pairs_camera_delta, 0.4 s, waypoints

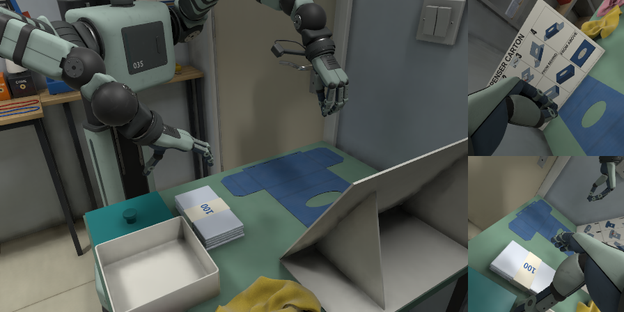R -116 21 720, -5 76 64, 91 -23 34, 81, tips 12 -23 96, 18 102 96, 3 103 97, -11 103 94. L 203 -101 778, 5 87 49, -40 -43 81, 0, tips 12 -35 104, 18 -42 105, 3 -41 105, -10 -42 102. Base. Camera 516, -4 -87 -48

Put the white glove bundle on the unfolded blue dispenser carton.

R: position x=-1 y=+0 z=+0 rotation rx=+0.0 ry=+0.1 rz=-0.1 thumb thumb_x=+1 thumb_y=+0 thumb_z=-1 index index_x=+0 index_y=+0 index_z=+0 middle middle_x=+0 middle_y=+0 middle_z=+0 ring ring_x=+0 ring_y=+0 ring_z=+0 | L: position x=-1 y=+0 z=+0 rotation rx=+0.1 ry=+0.0 rz=-0.1 thumb thumb_x=+1 thumb_y=-3 thumb_z=-1 index index_x=+0 index_y=+3 index_z=+0 middle middle_x=+0 middle_y=+0 middle_z=-1 ring ring_x=+0 ring_y=+0 ring_z=+0 | base forward=+6 left=+7 turn_left=+4.8
